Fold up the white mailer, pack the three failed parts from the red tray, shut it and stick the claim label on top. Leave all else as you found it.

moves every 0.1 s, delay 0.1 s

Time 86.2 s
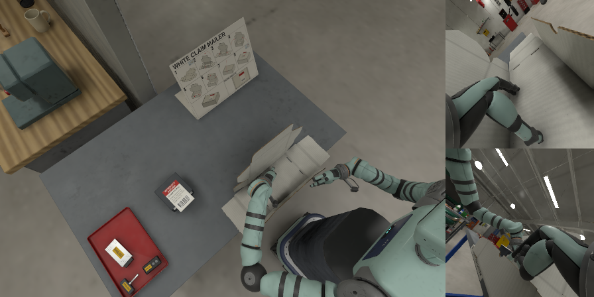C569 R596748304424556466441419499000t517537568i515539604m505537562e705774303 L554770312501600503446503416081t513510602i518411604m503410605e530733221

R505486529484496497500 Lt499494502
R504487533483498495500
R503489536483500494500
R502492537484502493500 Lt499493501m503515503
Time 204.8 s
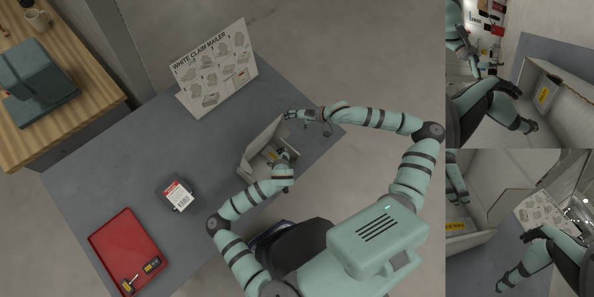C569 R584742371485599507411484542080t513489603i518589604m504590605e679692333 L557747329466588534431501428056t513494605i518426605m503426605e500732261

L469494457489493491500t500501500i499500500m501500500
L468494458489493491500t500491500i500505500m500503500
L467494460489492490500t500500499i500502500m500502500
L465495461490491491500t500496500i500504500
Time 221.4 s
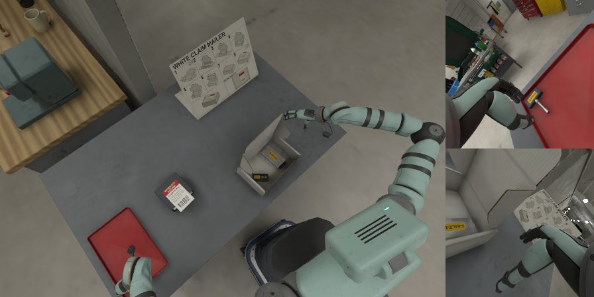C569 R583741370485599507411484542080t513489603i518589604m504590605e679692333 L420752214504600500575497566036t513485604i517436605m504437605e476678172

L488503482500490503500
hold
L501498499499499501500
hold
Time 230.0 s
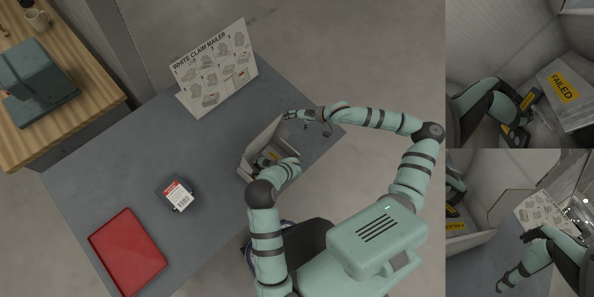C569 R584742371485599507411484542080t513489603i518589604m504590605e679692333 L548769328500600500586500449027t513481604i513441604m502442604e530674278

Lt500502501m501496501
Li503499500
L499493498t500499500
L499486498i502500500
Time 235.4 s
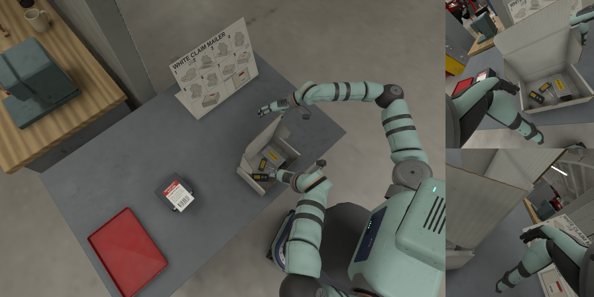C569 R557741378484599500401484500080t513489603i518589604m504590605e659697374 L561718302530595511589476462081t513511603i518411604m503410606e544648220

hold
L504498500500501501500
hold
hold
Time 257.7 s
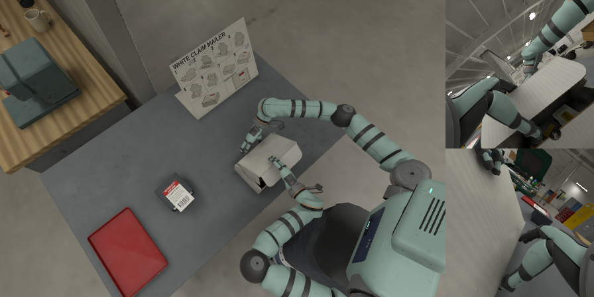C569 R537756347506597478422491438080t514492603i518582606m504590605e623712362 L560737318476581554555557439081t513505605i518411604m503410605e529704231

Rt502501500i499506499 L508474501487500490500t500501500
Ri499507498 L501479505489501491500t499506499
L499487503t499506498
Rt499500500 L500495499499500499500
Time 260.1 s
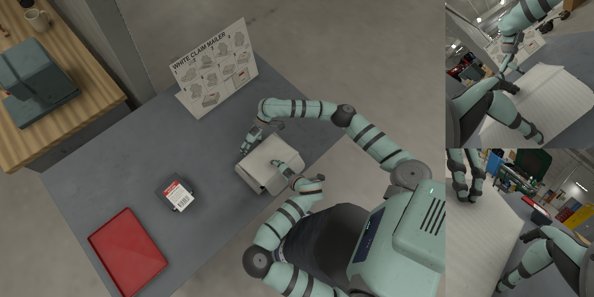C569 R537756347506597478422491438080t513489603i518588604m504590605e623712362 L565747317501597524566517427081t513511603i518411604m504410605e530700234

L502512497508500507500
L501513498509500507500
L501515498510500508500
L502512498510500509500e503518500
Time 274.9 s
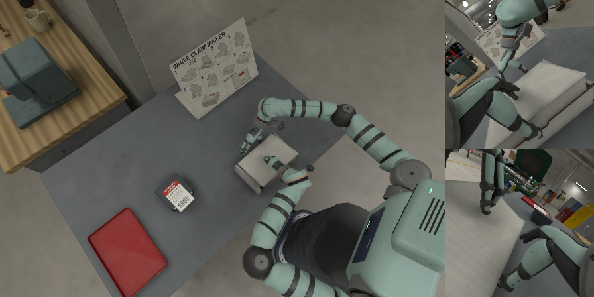C569 R537756347506597478422491438080t516493602i518589604m504590605e623712363 L559744321514598510566498425075t514506604i517411604m502426606e530695234

Rt498499501 L514491484488500489500t499503500m501486499
Rt498497500 L510501488493500493500m501489499
L507510491
Rt499498500 L505515494m500497500
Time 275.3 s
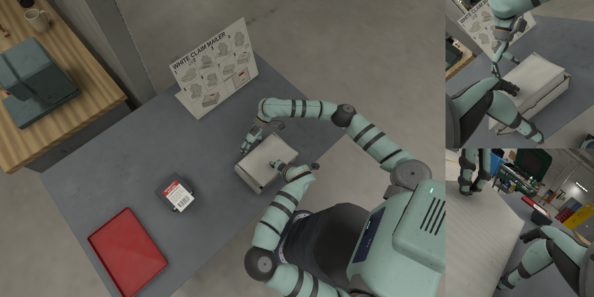C569 R537756347506597478422491438080t514491604i518589604m504590605e623712362 L565741314528596495565477428081t513511603i517411604m503413606e530690234

L504516495501500501500
L503512496
L502508498501500501500
L501505499
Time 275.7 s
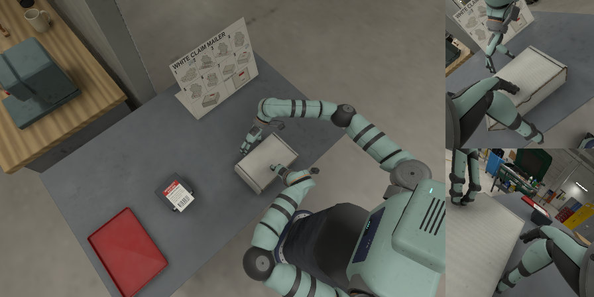C569 R537756347506597478422491438080t513489603i518589604m504590605e623712363 L567748312528596496565478428081t513511603i517411604m504409605e530693233

L500500499m500501500
L501493498m500501500
L501486499
L500480499
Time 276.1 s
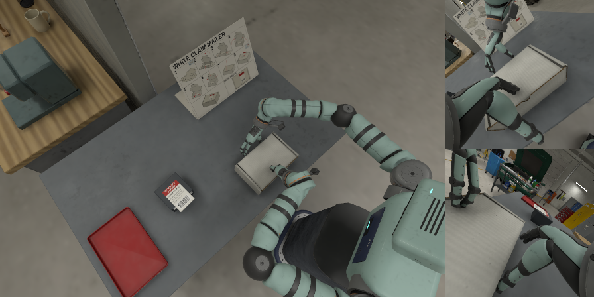C569 R537756347506597478422491438080t513489603i518589604m504590605e623712362 L567748312527596496565479427081t513510603i517411604m504410605e530693233

L500481498
L501489498
L501496499
hold
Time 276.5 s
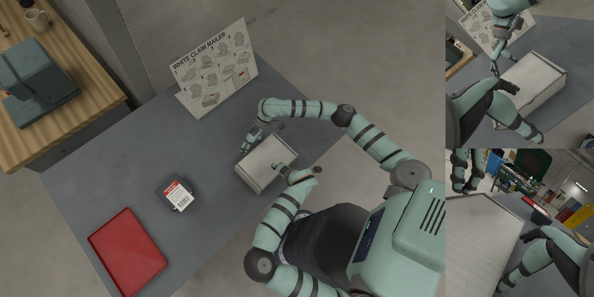C569 R537756347506597478422491438080t513489603i518589604m504590605e623712363 L567742312527596496565479427081t513511603i517411604m504410605e530689233

hold
hold
hold
L500498499
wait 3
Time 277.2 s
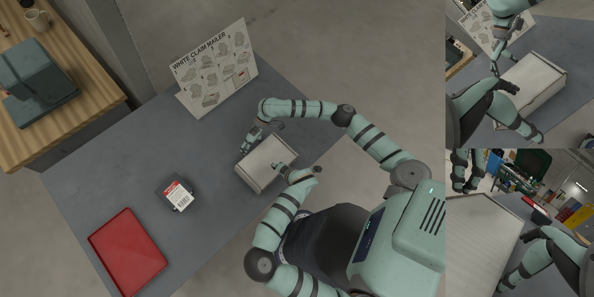C569 R537756347506597478422491438080t512489603i518589604m504590605e623712363 L567741312527596496565479427081t513511603i517411604m504410605e530689233

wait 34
R498488503 L481501491505499506500t500496501i500501500m500501500
R497477508501500499500 L462503484510499513500t500489501i500506501m500507500
R508475512505502496500 L455504480511498514500t500484501i500511501m500512500
R522476515508506494500 L455504480511498514500t500487500i501509500m500512500
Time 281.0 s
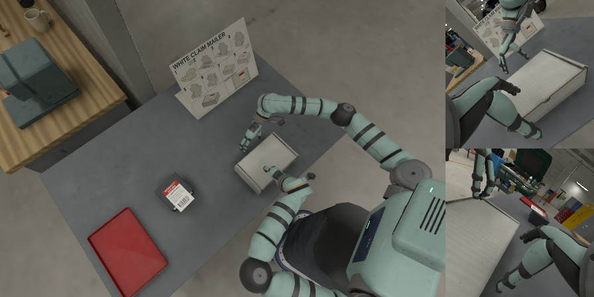C569 R536750350508598479422493438080t512489603i518589604m504590605e621710362 L555743308515599506568494427075t513503604i517417606m504415605e527690226

R531477513509509493500 L457504481511498514500t500489500i501506499m500512500
R535480508509510493500 L458505482511498515500t500487500i500507499m500512500
R536483502509510493500 L457505482511498515500t500494500i500510499m500512500
R537485497508511493500 L455505481511498514500t500495500i500511500m500511500
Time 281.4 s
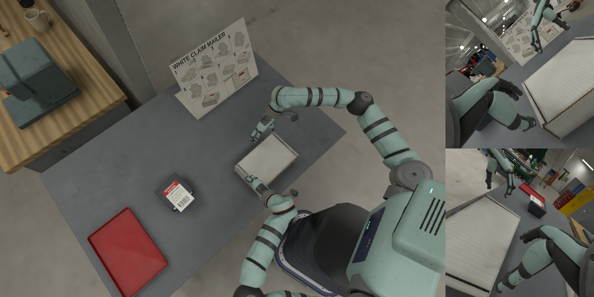C569 R550742356515598492414509450080t513489603i518589604m504590605e633700369 L535745301493597523568521430046t513487605i518428605m504431605e522697209

R538487495507512494500 L455505481512498514500t500497500i500505500m500505500e500516464
R539489496508512496500 L456505481512498515500i500505500m500503500e502515468
R540491501509511497500 L457506482511498515500t499500500i500501500m500501500e504518471
R537493505508510497500 L456506482511497514500t500492498i500507499m500504499e505518474
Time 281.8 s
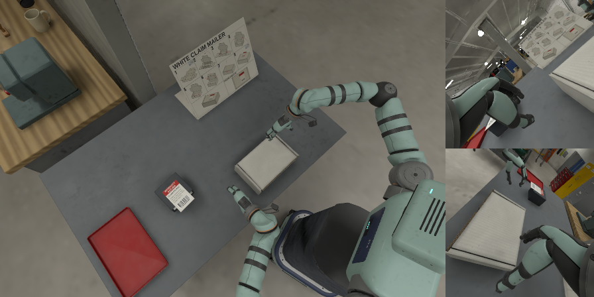C569 R567737355521598501407520468080t513489603i518589604m504590605e649690372 L514748293472588538563547438034t513484605i518437605m504438605e522703192

R523496504505506498500 L455505482512497514500t500498500i500502500m500501500e506518477
L455506483512498514500t501491498i500506499m500503499e506521481
L454507483512498514500t500502501i500499501m500499501e507523485
L455506483512498515500i500499500m500499500e507524490
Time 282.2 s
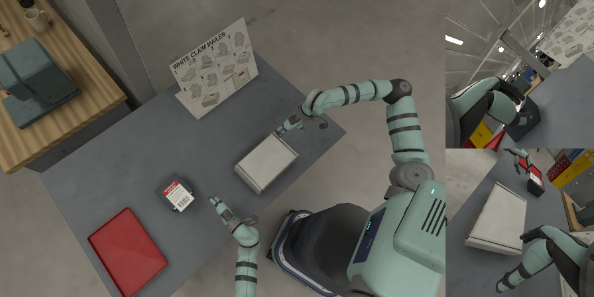C569 R575736357523597506406524476080t513489603i518589604m504590605e659686373 L493750286453573551552569450024t513478604i518442605m504441605e525711181

L456505482512498515500e507525495
L459505483511498514500i500499500m500499500e506525500
L475503490507498509500
L493500497503499503500
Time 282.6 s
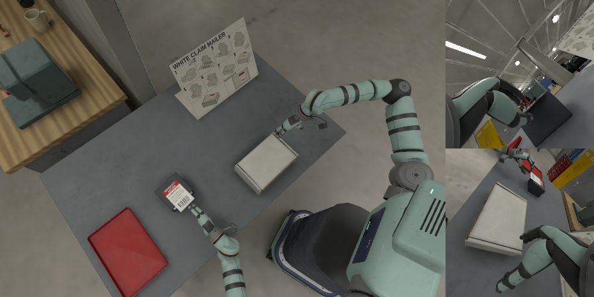C569 R575736357523597506406524476080t513489603i518589604m504590605e659686373 L474753279439553559538585463030t513482605i518440605m504439605e528721178

hold
hold
hold
hold
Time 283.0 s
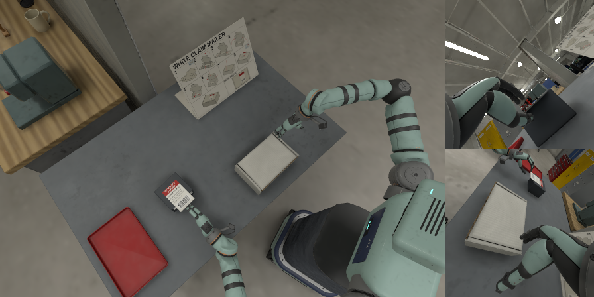C569 R575736357523597506406524476080t513489603i518589604m504590605e659686373 L474753279438551559537586464030t513482605i518439605m504439605e528722178

L501498500
L501498501
hold
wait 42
L493500506
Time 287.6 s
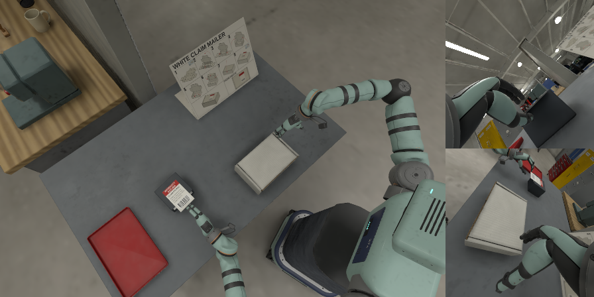C569 R575736357523597506406524476080t513489603i518589604m504590605e659686373 L474753279438551559537586464030t513482605i518439605m504439605e528723178

L485501513
L486501513
L489500511
L493498507
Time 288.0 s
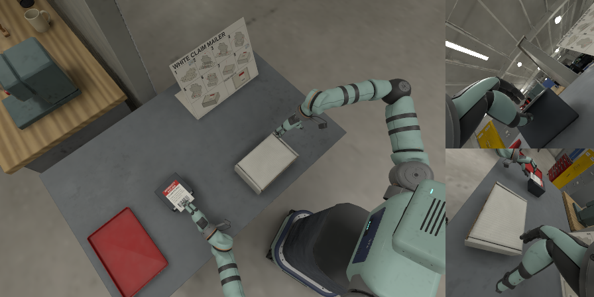C569 R575736357524597506406524476080t513489603i518589604m504590605e659686373 L468754283438551559537586464030t513482605i518439605m504439605e527724184

L497498503
hold
hold
Lt500496500i500503500m500503500
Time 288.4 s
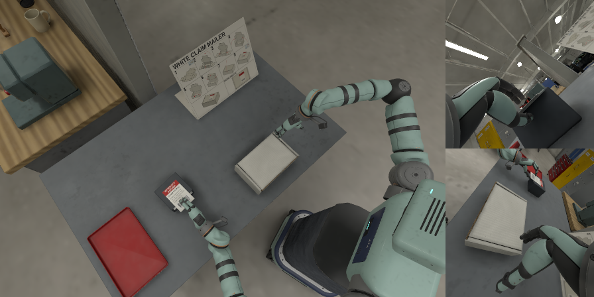C569 R575736357523597506406524476080t513489603i518589604m504590605e659686373 L466754286438551559537586464030t513482605i518439605m504439605e527725186

Lt500494500i500505500m500505500
Lt500494500i500505500m500505500
Lt500495500i500505500m500505500
Lt500495500i500505500m500505500
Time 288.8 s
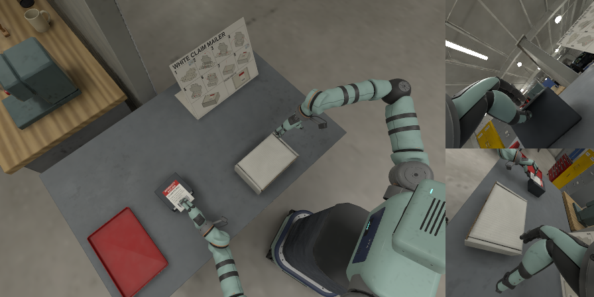C569 R575736357523597506406524476080t513489603i518589604m504590605e659686373 L466754286438551559537586464020t513476605i518444605m504444605e527725186

Lt500495500i500505500m500505500
Lt500495500i500505500m500505500
Lt500495500i500506500m500505500
Lt500494500i500506500m500505500
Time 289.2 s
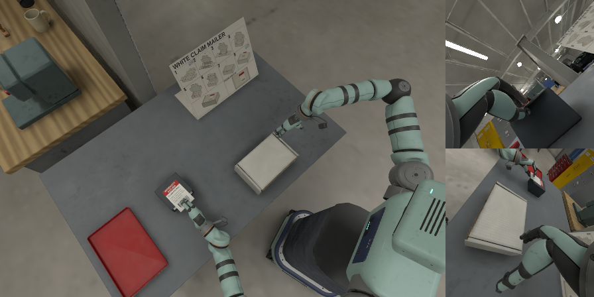C569 R575736357523597506406524476080t513489603i518589604m504590605e659686373 L466754286438551559537586464008t513471605i518450606m504450605e527725186

Lt500494500i500506500m500505500
Lt500495500m500505500
L503498497t501486494i499510495m500504497
L506497494t503474486i498518490m500509494
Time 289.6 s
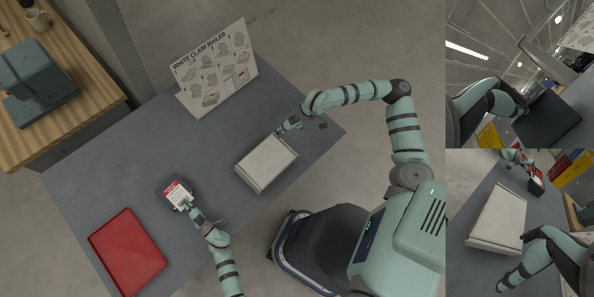C569 R575736357523597506406524476080t513489603i518589604m504590605e659686373 L466753285438551559537586464001t513467606i518454607m504453607e527725186

L511495490t505467478i498525484m501513491e500494490
L517491484t505470481m501514492
L519486482i497525486
R501498499 L518480482t505473483
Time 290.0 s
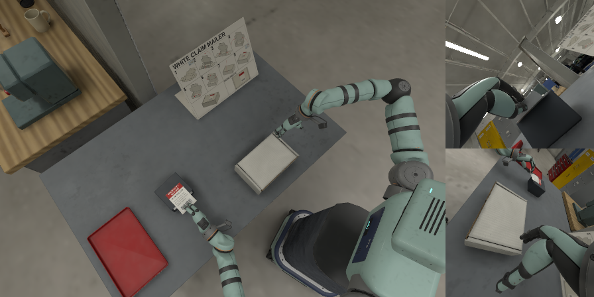C569 R575736357523597506406524476080t513489603i518589604m504590605e659686373 L471751281438551559537586464000t512461602i518455605m502454605e527723181

L515471485t505474484
L512464489m503514493e500475484
L509457492e499471488
L506457495e499474493
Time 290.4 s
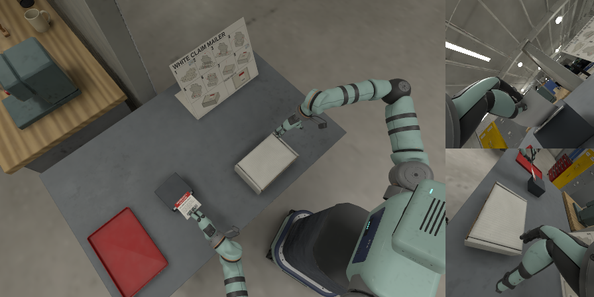C569 R575736357524597506406524476080t513489603i518589604m504590605e659686373 L477738275438552559537586464000t513461602i518455606m501455605e528714172

L503472498
hold
hold
hold
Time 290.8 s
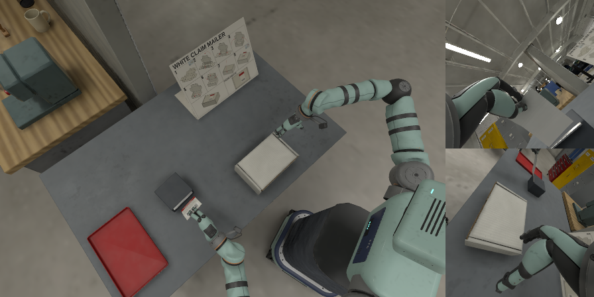C569 R575736357523597506406524476080t513489603i518589604m504590605e659686373 L478729274438552559537586464000t513461602i518455606m501455605e528707169

Lt504474484i498526484m504513491
L502498499
hold
hold
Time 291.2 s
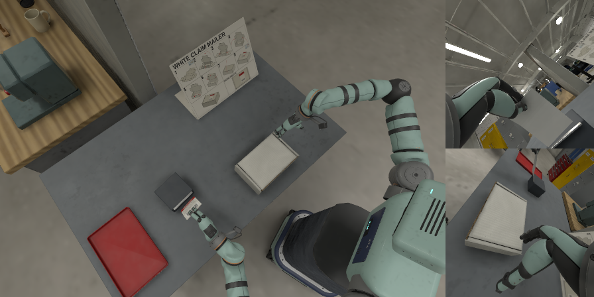C569 R575736357523597506406524476080t513489603i518589604m504590605e659686373 L478729274438551559537586464000t513461602i517455605m502455605e528707169

hold
hold
L501498499t503475485i498526485
hold
L504497501
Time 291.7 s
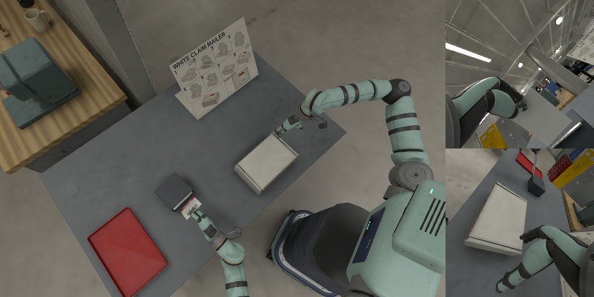C569 R575736357523597506406524476080t513489603i518589604m504590605e659686373 L478729274438551559537586464000t513461602i517455605m502455605e528707169

L518494512501499501500
L533490523501499502500
L540488528500499502500e493509524
L541489529500499502500e493510529
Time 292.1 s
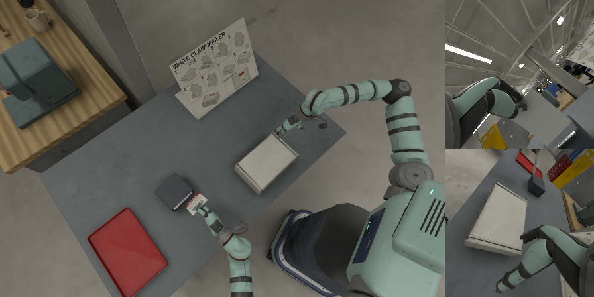C569 R575736357524597506406524476080t513489603i518589604m504590605e659686373 L485727279437550559536587465000t513461603i518455605m502455605e527709173

L541492529e494514532
L541493528500500501500e495516535
L541494528e497517537
L541495529e500518540
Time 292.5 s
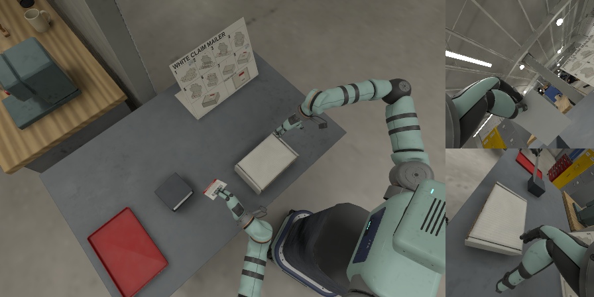C569 R575736357524597506406524476080t513489603i518589604m504590605e659686373 L503724293435549558535587465000t513461603i518455605m502455605e524714186

L541496529500501500500e503518541
L541498528500501499500e506518542
L541499528500501499500e509517542
L540500528500502499500e512516542
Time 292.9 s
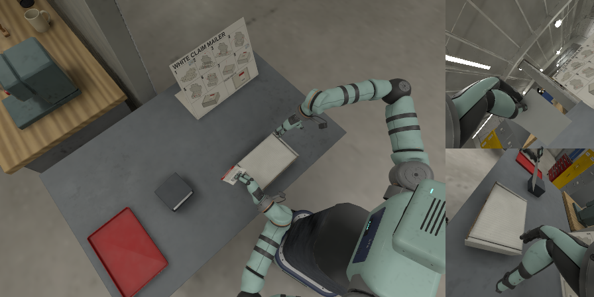C569 R575736357523597506406524476080t513489603i518589604m504590605e659686373 L521722306436549559535587465000t513461603i518455605m502455605e525723204

L540502528500502499500t502475486i498526484m502514491e515515542
L539503529500502499500e518514541
L539503529e521512540
L539504528500502499500m500513492e524511538
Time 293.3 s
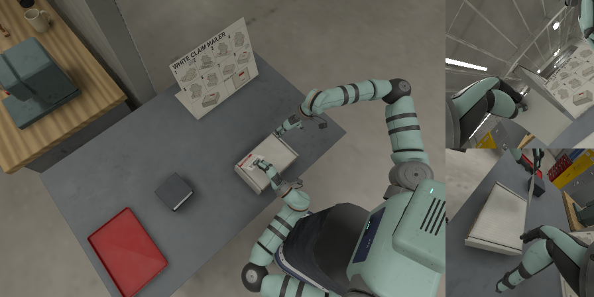C569 R575736357523597506406524476080t513489603i518589604m504590605e659686373 L539724320438551560536586464000t513461603i518455605m504455605e532730223

L539506528e526509536
L536507526501501499500e525506533
L522503516e515503519
L507500504500501500500
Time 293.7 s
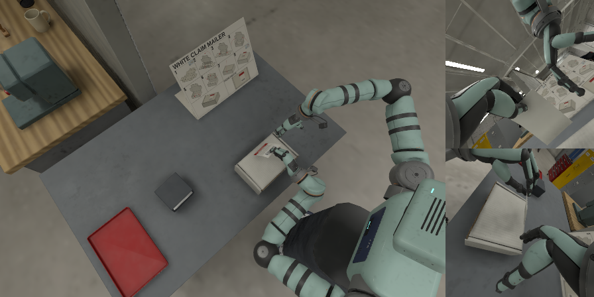C569 R575736357523597506406524476080t513489603i518589604m504590605e659686373 L556727333439551561536586464000t512462603i517456605m504455605e544734240

hold
hold
hold
hold
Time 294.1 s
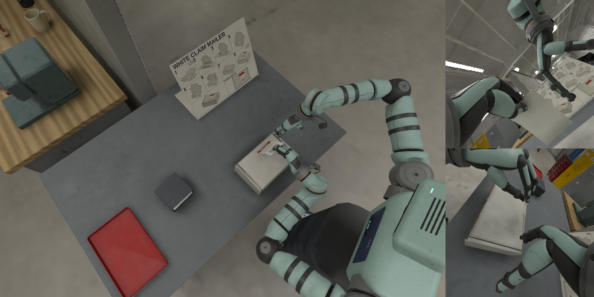C569 R575736357523597506406524476080t513489603i518589604m504590605e658686373 L557728334440551561536586463000t512462603i517456605m504455605e545735241

hold
L500498498
hold
hold
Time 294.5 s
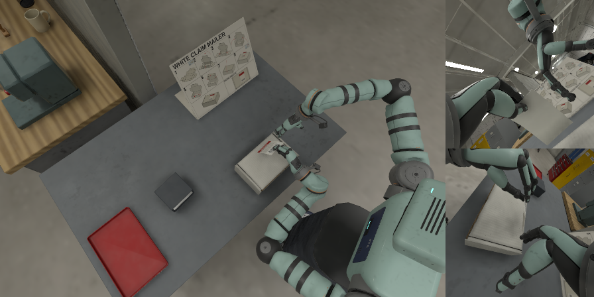C569 R575736357523597506406524476080t513489603i518589604m504590605e659686373 L557728334440551561536586463000t512462603i517456605m504455605e545735241

hold
hold
hold
hold
hold
hold
hold
hold
Lt503475486m500514491
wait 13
Lt504476486
hold
hold
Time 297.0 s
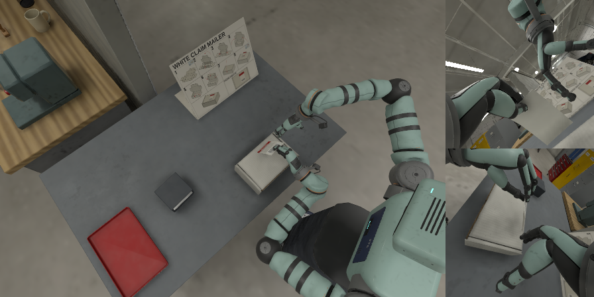C569 R575736357523597506406524476080t513489603i518589604m504590605e659686373 L557728334440551561536586463000t513462603i517456605m505455605e545735241

hold
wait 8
Lt503476487i498526483
hold
hold
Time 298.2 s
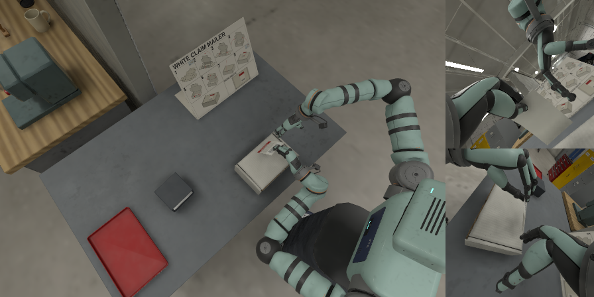C569 R575736357523597506406524476080t513489603i518589604m504590605e659686373 L557728334440551561536586463000t513462603i518456605m505455605e545735241

hold
hold
hold
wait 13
L502507496
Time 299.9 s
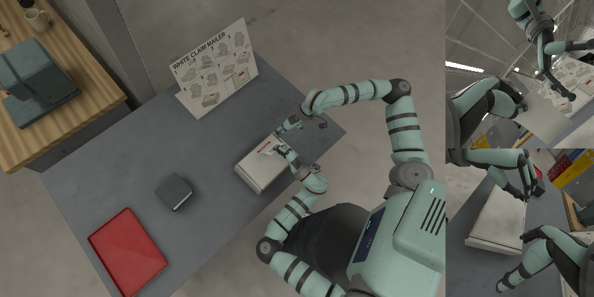C569 R575736357523597506406524476080t513489603i518589604m504590605e659686373 L557728334440551561536586463000t513462603i518456605m505455605e545735241

L504515494t504476487m500515490
L505516493
R499499497 L506516492
R491503491 L507516491e502508495
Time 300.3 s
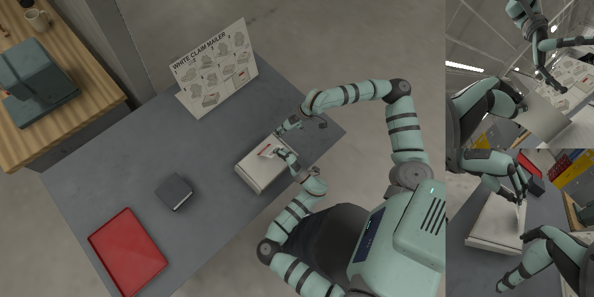C569 R575736357523597506406524476080t513489603i518589604m504590605e659686373 L559733332440551561536586463000t513462603i518456605m503455604e546738239

R482507485 L507515491
R478508481e473503498 L506515491
R480510481e474503497 L506515492
R486515486e483511499 L506514493
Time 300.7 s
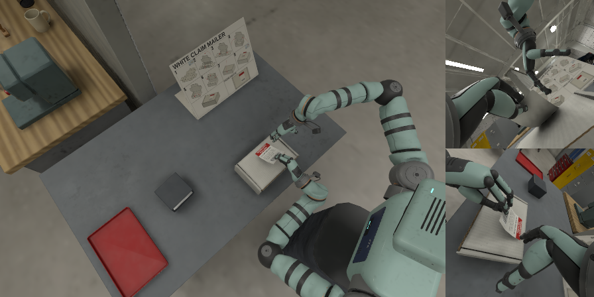C569 R568739352524597506406524476080t513489603i518589604m504590605e651688372 L561741329440551561536586463000t512462603i518456605m502456604e547742237

R492521492500501501500e489515500 L505513495
R497519496 L504510496
R500513497 L502507497t503481491i498520489m502511493
R501506498 Lt501493498i499507497m501504498
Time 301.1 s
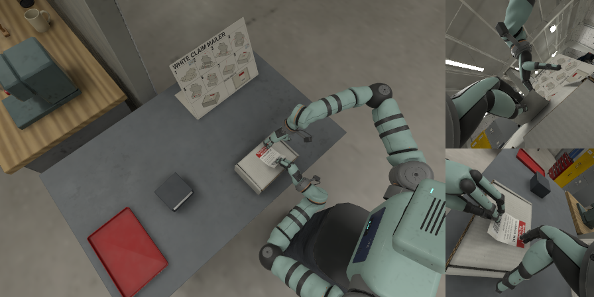C569 R564748348524597505406524477080t513489603i518589604m504590605e645692372 L563747327440551561536586463000t512463603i518456605m502456604e549746235

L500498498t500501500i500499500m500499500
R501503499 Li500499500
Lt500502500i500498500m500498500
Lt500502500i500498500m500498500
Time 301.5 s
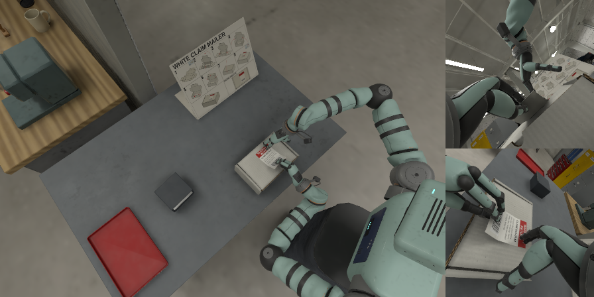C569 R564748348522597506405522477080t513489603i518589604m503589605e646693372 L564748327440551561536586463000t512464604i518454605m502454605e549746234

Rm501501501 L500498499t500506500i500494500m500494500
Lt500513500i500490500m501491500
Lt501515500
L501498498t501513500
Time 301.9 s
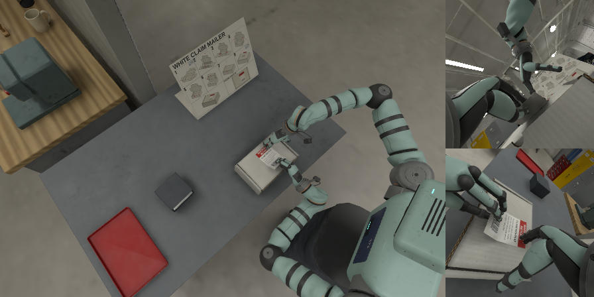C569 R564749348521598506405522477080t513489603i518589604m503589605e646693372 L564748327440551561536586463009t512470604i518449605m502448605e549746235

Rm501502501 L504496495t501509500
L509494490
Rm500503501 L515492483
L519493478t499499500e504509494
